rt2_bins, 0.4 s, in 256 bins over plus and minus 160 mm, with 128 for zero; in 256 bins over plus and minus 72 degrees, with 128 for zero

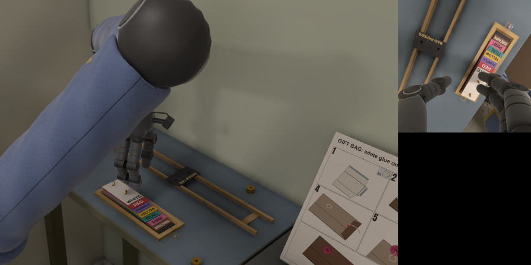R 533 -30 77, 0 -1 -100, -77 -64 0, 56, tips 0 -40 177, 15 38 178, -15 38 178. Base. Camera 90 -1007 775, 46 74 -48, 86 -51 4

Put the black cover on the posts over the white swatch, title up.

0 152 130 128 128 129 158 161 128 128 128 128 128 128 128 128 128 128 128 128
